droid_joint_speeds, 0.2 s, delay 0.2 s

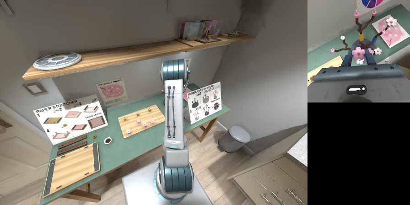R joints 21 39 -18 98 -97 -17 -85, 634 -357 229, 61 -25 -75, -39 -92 -1, 39. Torso joints 595. Camera -1 116 812, 66 -29 -69, -41 -91 0

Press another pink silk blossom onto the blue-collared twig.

[0.02, 0.43, -0.45, -0.75, -0.38, -0.40, 0.84, 1.00, 0.000]
